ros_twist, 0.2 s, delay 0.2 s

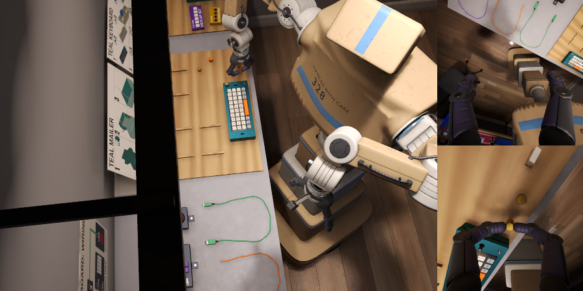R 91 -476 31, -1 -1 -100, -100 6 0, 10, tips 0 -14 129, 0 12 130. L 353 207 472, 0 0 -100, 0 -100 0, 126, tips 0 75 146, 0 -74 147. Base. Camera 721 395 1633, -21 -37 -91, -83 56 -3

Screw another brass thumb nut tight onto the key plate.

right_twist: {linear: {x: 0.048, y: 0.100, z: 0.094}, angular: {x: 0.04, y: -0.01, z: 1.10}}
right_gripper: {position: 0.000}
right_thumb: {thumb_x: 0.000, thumb_y: 0.000, thumb_z: 0.000}
right_index: {index_x: 0.000, index_y: 0.000, index_z: 0.000}
left_twist: {linear: {x: 0.000, y: 0.000, z: 0.000}, angular: {x: 0.00, y: 0.00, z: 0.00}}
left_gripper: {position: 0.126}
left_thumb: {thumb_x: 0.000, thumb_y: 0.000, thumb_z: 0.000}
left_index: {index_x: 0.000, index_y: 0.000, index_z: 0.000}
cmd_vel: {linear: {x: 0.000, y: 0.000}, angular: {z: 0.00}}
